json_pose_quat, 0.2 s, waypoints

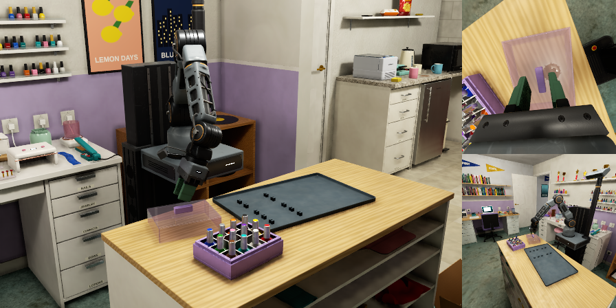R 416 -263 107, -12 -39 -91, -95 31 -1, 34. Base. Camera 1461 -971 622, -72 62 -30, 65 76 0
{"arm": {"position": [0.416, -0.263, 0.107], "rotation": [0.167, 0.575, -0.791, 0.127], "gripper": 0.034}, "base": [0.000, 0.000, 0.000]}

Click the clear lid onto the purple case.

{"arm": {"position": [0.416, -0.263, 0.077]}}
